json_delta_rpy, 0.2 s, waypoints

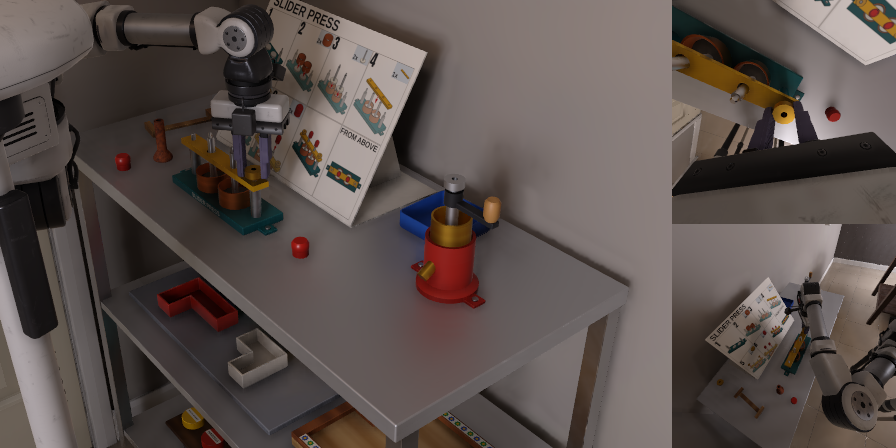R 594 -71 101, -1 0 -100, 44 -90 0, 27. Base. Camera -301 -924 745, 68 52 -52, 61 -79 -1

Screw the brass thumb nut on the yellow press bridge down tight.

{"arm": {"position": {"x": -1.0, "y": 0.5, "z": 0.0}, "rotation": {"roll": -0.5, "pitch": -0.4, "yaw": -28.6}, "grip": 0.16}}
